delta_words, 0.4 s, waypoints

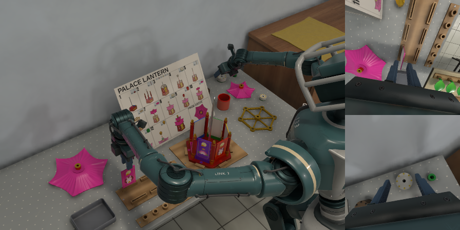R 268 1134 1532, -29 81 51, 88 1 48, 66. L -144 1032 859, 1 100 0, 58 0 -82, 23. Base. Camera 1175, 1 68 73, 100 -2 0

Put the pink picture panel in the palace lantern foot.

R right 0 L down 40 away 1 tipaway 0
